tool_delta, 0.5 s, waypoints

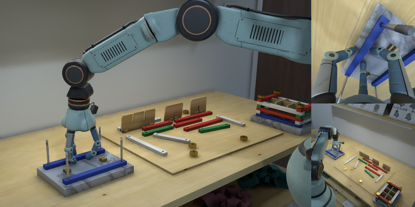R -217 474 1068, -5 100 3, 65 6 -76, 39, tips 0 -28 147, 23 14 146, -23 14 146. Base. Camera 514, 0 28 96, 100 -1 0

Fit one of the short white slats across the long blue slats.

R504497456500500502502t500500500i502501501m499500500
